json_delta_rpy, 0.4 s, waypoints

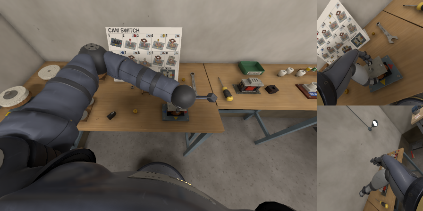R 358 -444 1327, 90 43 -4, 43 -90 0, 96, tips 15 -12 123, 21 106 124, 4 106 125, -13 107 122, -28 104 102. L 448 5 933, 1 1 -100, -97 -22 -1, 58, tips 15 -9 125, 24 -82 126, 6 -82 126, -10 -42 56, -22 -42 51. Head 14 56. Camera 119 17 1393, 54 13 -83, 24 -97 0

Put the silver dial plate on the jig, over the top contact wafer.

{"right": {"position": {"x": -0.1, "y": 0.0, "z": 0.0}}, "left": {"position": {"x": 0.1, "y": -0.2, "z": -1.1}, "grip": 0.66, "thumb": {"thumb_x": 0.0, "thumb_y": 2.2, "thumb_z": 0.0}, "index": {"index_x": 0.1, "index_y": -3.3, "index_z": 0.1}, "middle": {"middle_x": 0.0, "middle_y": -3.3, "middle_z": 0.2}, "ring": {"ring_x": -0.5, "ring_y": 0.5, "ring_z": 0.4}, "little": {"little_x": 0.7, "little_y": 0.9, "little_z": 0.8}}, "head": {"pan": -0.1, "tilt": 0.0}}
